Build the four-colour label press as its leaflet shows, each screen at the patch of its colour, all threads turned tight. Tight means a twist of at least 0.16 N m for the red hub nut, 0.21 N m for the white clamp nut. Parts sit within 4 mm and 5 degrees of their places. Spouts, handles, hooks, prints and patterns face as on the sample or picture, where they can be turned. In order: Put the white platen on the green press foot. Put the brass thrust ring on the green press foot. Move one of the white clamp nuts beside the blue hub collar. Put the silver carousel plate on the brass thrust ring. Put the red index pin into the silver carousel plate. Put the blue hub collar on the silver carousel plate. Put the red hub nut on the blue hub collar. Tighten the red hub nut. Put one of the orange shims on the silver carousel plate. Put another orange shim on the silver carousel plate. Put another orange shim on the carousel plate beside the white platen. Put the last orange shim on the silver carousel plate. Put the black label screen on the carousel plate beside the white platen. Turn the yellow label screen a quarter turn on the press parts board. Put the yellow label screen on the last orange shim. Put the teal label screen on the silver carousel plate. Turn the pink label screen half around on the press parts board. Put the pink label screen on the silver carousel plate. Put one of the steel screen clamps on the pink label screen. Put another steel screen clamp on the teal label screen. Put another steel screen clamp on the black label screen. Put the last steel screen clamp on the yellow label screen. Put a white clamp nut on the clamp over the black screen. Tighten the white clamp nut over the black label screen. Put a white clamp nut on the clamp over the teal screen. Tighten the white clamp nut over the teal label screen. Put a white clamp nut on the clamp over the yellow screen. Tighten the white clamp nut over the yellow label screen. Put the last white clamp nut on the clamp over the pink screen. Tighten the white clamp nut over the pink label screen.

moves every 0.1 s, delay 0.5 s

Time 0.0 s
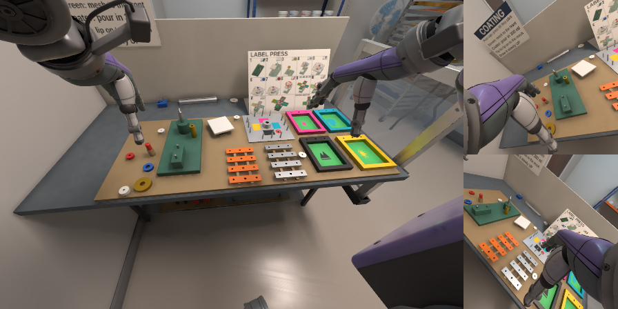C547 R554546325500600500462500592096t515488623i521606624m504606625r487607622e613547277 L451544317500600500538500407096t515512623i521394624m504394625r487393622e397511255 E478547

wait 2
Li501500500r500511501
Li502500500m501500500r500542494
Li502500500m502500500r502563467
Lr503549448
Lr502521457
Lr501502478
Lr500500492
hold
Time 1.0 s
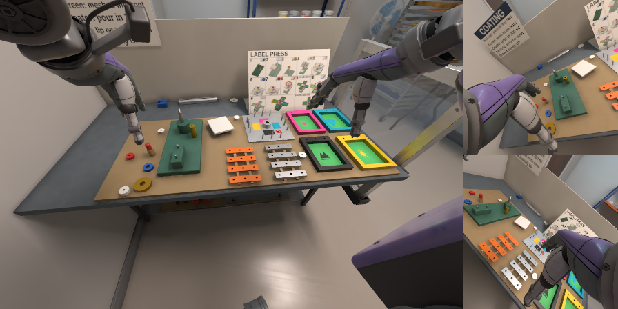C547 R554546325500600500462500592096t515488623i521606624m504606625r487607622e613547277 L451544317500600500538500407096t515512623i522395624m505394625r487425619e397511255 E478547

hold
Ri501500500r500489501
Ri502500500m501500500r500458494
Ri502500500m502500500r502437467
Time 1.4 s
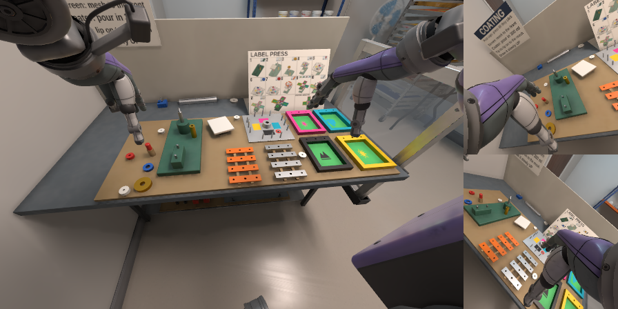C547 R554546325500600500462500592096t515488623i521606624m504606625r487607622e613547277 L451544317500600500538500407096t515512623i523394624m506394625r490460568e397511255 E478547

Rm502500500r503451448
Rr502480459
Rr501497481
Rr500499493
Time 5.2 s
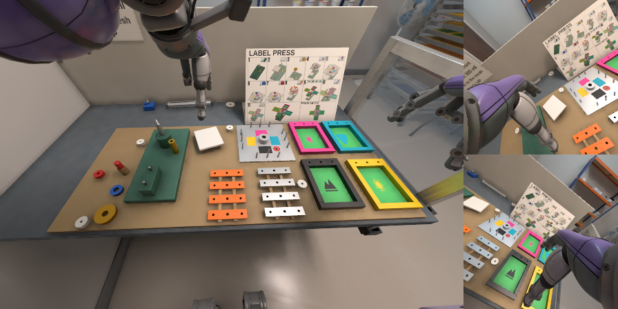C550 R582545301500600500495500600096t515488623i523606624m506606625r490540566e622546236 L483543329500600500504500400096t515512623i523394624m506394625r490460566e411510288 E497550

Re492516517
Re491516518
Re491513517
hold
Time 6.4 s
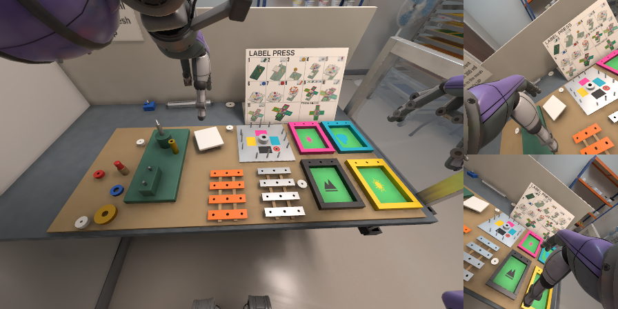C550 R582545302500600500495500600096t515488623i523605624m506606625r490540566e617555246 L483543329500600500504500400096t515512623i523394624m506394625r490460566e411510288 E498550

R481517538501490501500t500513500i500488500m500488500e484518534 L492546531500533499500
R486514527501493500500t500512500i500495500m500488500 L492546531500535499500
R493509514501496500500t500503500i500497500m500495500 L493546530501535499500
Rt500502500m500496500 L493546529501533499500
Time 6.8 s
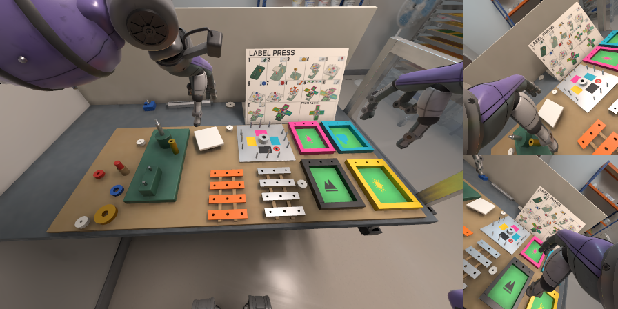C550 R576550316501600499483501599072t515503624i524588625m506592625r490540566e621544244 L481555337499600500477500403096t515512623i523394624m506394625r490460566e406518287 E498550

L493544528501530500500
Rt500510498i499495499m500494498r500500498 L494540525501526500500
Rt500502500i500499500m500499500r500499500 L496531518501520500500
Ri500501500r500500501 L497523511501514500500
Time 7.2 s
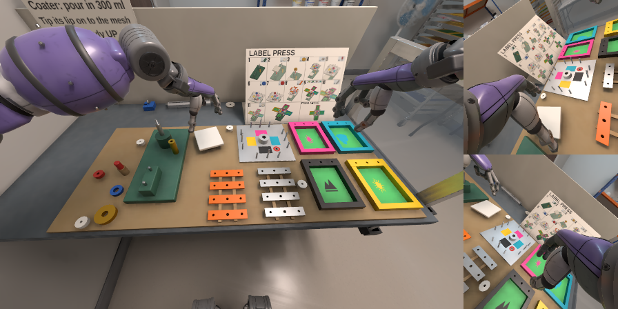C550 R569557329500600499471501596043t515517624i524575625m506576625r490540566e616548257 L478574349500600499434499425096t515512623i523394624m506394625r490460566e403529285 E497550

Rr500500501 L499512506501508500500
hold
hold
hold
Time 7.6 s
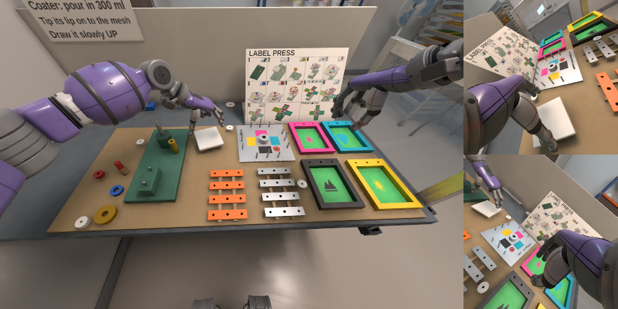C550 R569557330500600500470500595035t515522624i523572625m506572624r490540565e615549257 L475591360500600499410500457096t515512623i523394624m506394625r490460566e412541290 E497550

hold
L499507501501499501500
L499513501
L499515500
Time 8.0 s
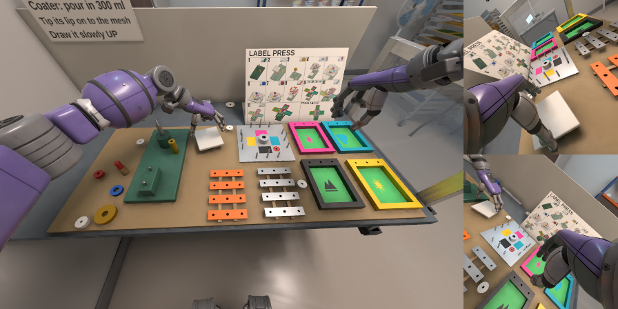C550 R569557330500600500470500595039t515520624i524574625m506573625r490540566e615549257 L475596363500600499406500466096t515512623i523394624m506394625r490460566e418544292 E497550

L500512500t500497501i500506501m500503500
L500511500t500495501i500508501m500505500
L500509500i501507501m500505500
Lt500495500i501500500m500505500
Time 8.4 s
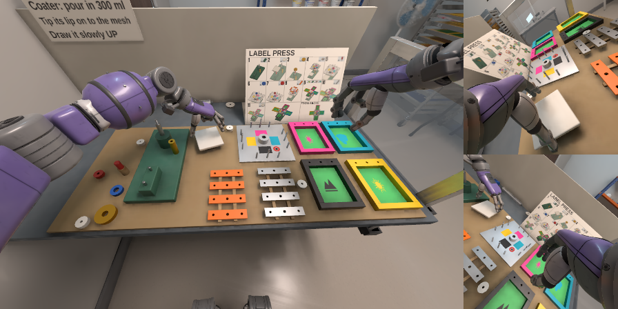C550 R569557330500600500470500595039t515520624i524574625m506573625r490540566e615549257 L474598363500600500406500465096t515512623i523394624m506394625r490460566e418545292 E497550

R499500500 Lt500498500m500505500
Lt500491502i499506501m500503500
L500501500t500479504i499512502m500509501r500499498
Lt501467502i499517502m500514500r500500497
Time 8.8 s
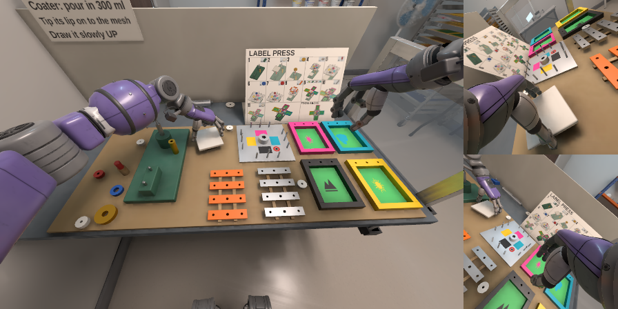C550 R569557330500600500470500595039t515520624i524574625m506573625r490540566e615549257 L475602363500600500406500465095t515509624i523400625m506398625r490460566e419547292 E498550

Lt501465502i499517502m500516500r500500497
Lt501465501i499518502r500500497
Lt501466501r500500497
Lm500516500r500500497
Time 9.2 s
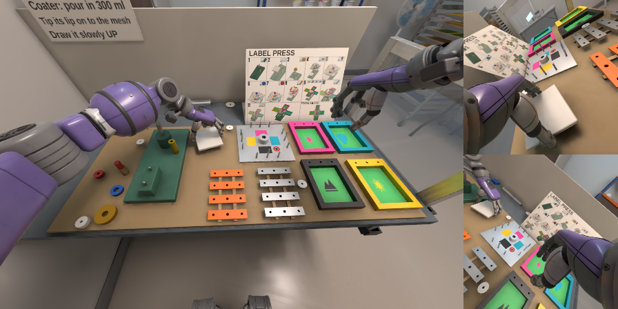C550 R569557330500600500470500595039t515520624i524574625m506573625r490540566e615549258 L474603363500600501406500465093t515508624i524400625m506400625r490460566e419548291 E498550

Lr500499497
hold
L500499500r500499497
L500490499e496492501
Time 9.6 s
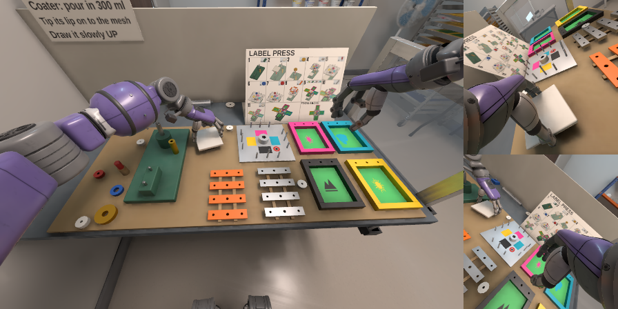C550 R569557330500600500470500595039t515520624i524574625m506573625r490540566e615549258 L474603363499600500406499465090t515506624i524401625m506400625r490460562e419548292 E497550

L498478497500501500500
L491467488500503500500r500499499
L482463476500505500500
L475466467500506500500
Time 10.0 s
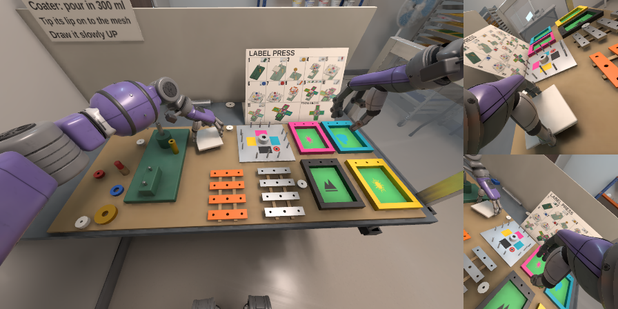C550 R569557330500600500470500595039t515520624i524574625m506573625r490540566e615549258 L474603363499600500406499465090t515506624i524401625m506400625r490459558e419548292 E497550

L472471462500507500500
L470477460499507500500e462490471
L469481459499507500500e465489470
L468484458499507500500e467490468
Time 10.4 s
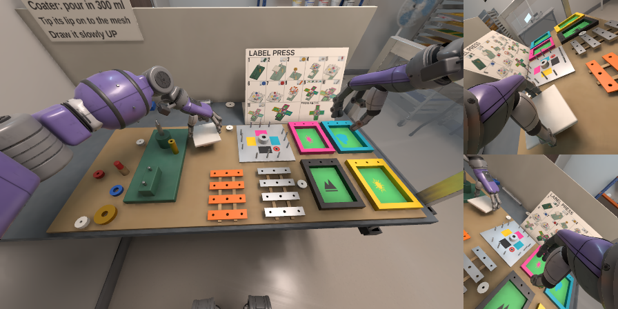C550 R569557330500600500470500595039t515520624i524574625m506573625r490540566e615549257 L472594359499600500405499468090t515506624i524401625m506400625r490458556e415544291 E497550

L468486457499508500500
L467490456499508500500
L467493456499507500500
L470499459499506500500
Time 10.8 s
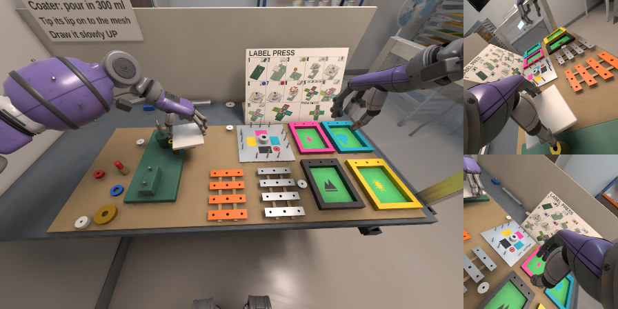C550 R569557330500600500470500595039t515520624i524574625m506573625r490540566e615549257 L460582344499600501403499477090t515506624i524401625m506400625r490458556e399539281 E497550

L473505463499506500500
L481511475499504500500
L490514487499503500500
L497510496
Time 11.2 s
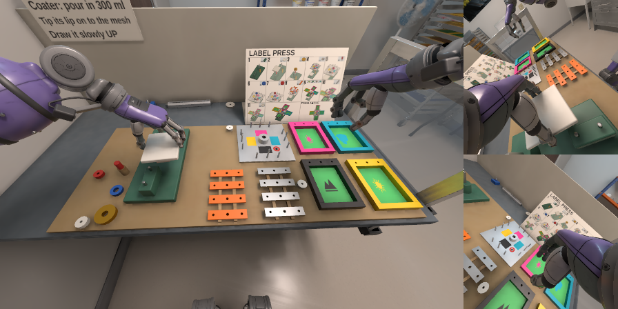C550 R569557330500600500470500595039t515520624i524574625m506573625r490540566e615549258 L447577326499600501401499487090t515506624i524401625m506400625r490458556e385536266 E497550

hold
hold
hold
L500502499501500499500
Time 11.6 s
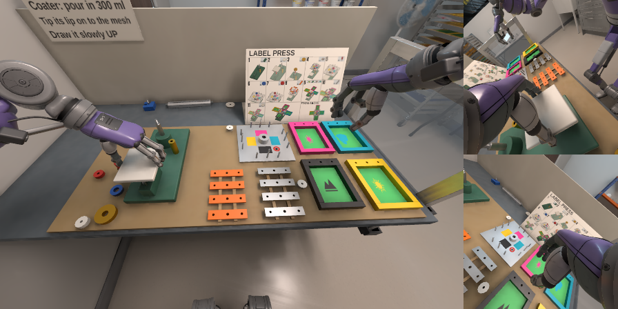C550 R569557330500600500470500595039t515520624i524574625m506573625r490540566e615549258 L437580313499600501400499494090t515506624i524401625m506400625r490458556e378535251 E497550

L500505499503500498500
L500506499
L500506500
L500508500
L500510500
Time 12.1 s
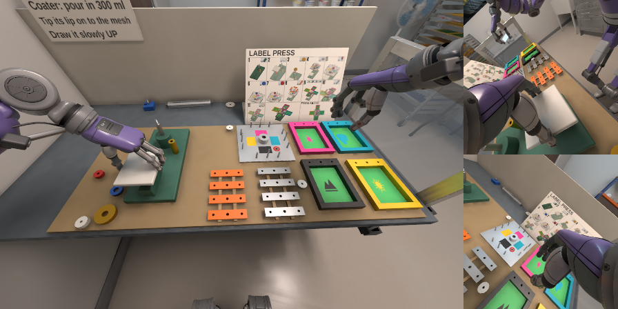C550 R569557330500600500470500595039t515520624i524574625m506573625r490540566e615549258 L437582312499600501400499495090t515506624i524401625m506400625r490458556e377535250 E498550

L500509500
L500507500
hold
hold
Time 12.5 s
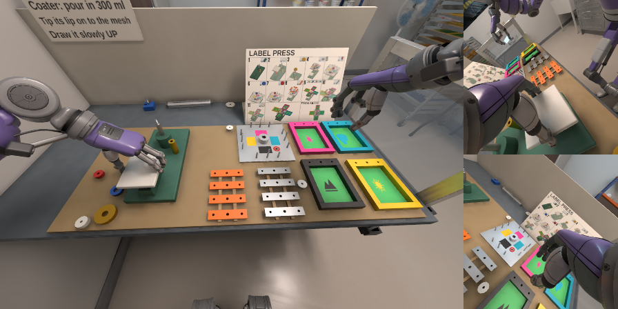C550 R569557330500600500470500595039t515520624i524574625m506573625r490540566e615549258 L437585312501600503400501495090t515506624i524401625m506400625r490458556e377536249 E498550

Lt500475502i500514502m500513500r500499500
Lt500492502i500505501m500504501r500499500
L500501500t500501500i500499500m500499500r500501500
Lt500501500m500499500r500501500
